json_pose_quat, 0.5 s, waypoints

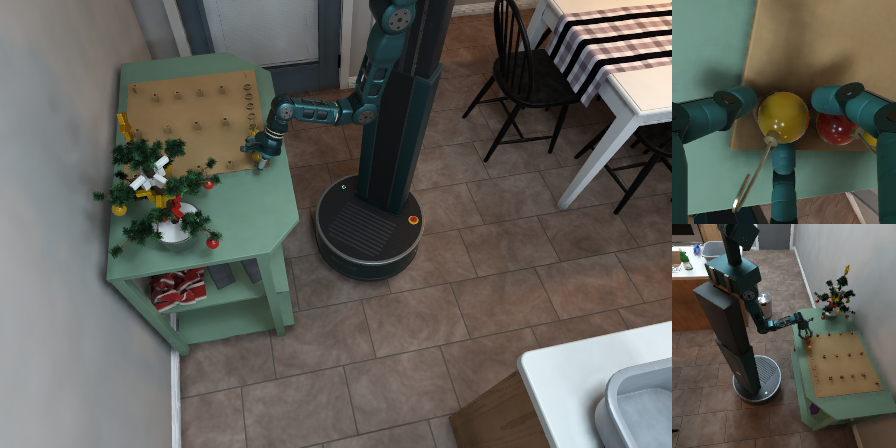R 364 -309 858, -2 -51 -86, -86 -42 27, 45, tips 0 -31 153, 27 16 153, -27 16 153. Base. Camera 1129 412 2048, -47 -25 -85, -50 87 2
{"arm": {"position": [0.364, -0.309, 0.858], "rotation": [0.233, 0.835, -0.484, 0.121], "gripper": 0.045, "thumb": [0.000, -0.031, 0.153], "index": [0.027, 0.016, 0.153], "middle": [-0.027, 0.016, 0.153]}, "base": [0.000, 0.000, 0.000]}

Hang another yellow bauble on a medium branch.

{"arm": {"position": [0.364, -0.310, 0.858], "rotation": [0.161, 0.845, -0.503, 0.089], "gripper": 0.046, "index": [0.027, 0.015, 0.153]}}
